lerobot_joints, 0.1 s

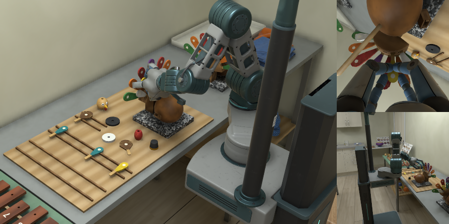R joints 53 -125 18 140 63 18 -10, 496 -22 185, 76 -38 -52, 49 87 8, 21, tips 0 -10 156, 12 0 156, 0 30 157, -29 0 157. Torso joints 587. Base. Camera -515 1151 1114, 51 -66 -56, -76 -64 6
{"j1.pos": 52.6, "j2.pos": -124.9, "j3.pos": 17.8, "j4.pos": 140.2, "j5.pos": 62.6, "j6.pos": 18.4, "j7.pos": -9.5, "grip.pos": 13, "thumb_x.pos": 0.0, "thumb_y.pos": -10.4, "thumb_z.pos": 156.3, "index_x.pos": 12.0, "index_y.pos": 0.0, "index_z.pos": 156.5, "middle_x.pos": 0.0, "middle_y.pos": 29.5, "middle_z.pos": 157.4, "ring_x.pos": -29.4, "ring_y.pos": 0.0, "ring_z.pos": 157.4, "t1.pos": 586.7, "forward.pos": 0.0, "left.pos": 0.0, "turn_left.pos": 0.0}

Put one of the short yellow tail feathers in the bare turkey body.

{"j1.pos": 52.9, "j2.pos": -124.9, "j3.pos": 18.4, "j4.pos": 140.7, "j5.pos": 62.2, "j6.pos": 17.6, "j7.pos": -8.6, "grip.pos": 3, "thumb_x.pos": 0.0, "thumb_y.pos": -8.9, "thumb_z.pos": 156.0, "index_x.pos": 9.8, "index_y.pos": 0.0, "index_z.pos": 155.4, "middle_x.pos": 0.0, "middle_y.pos": 26.4, "middle_z.pos": 156.2, "ring_x.pos": -26.4, "ring_y.pos": 0.0, "ring_z.pos": 156.2, "t1.pos": 586.7, "forward.pos": 0.0, "left.pos": 0.0, "turn_left.pos": 0.0}
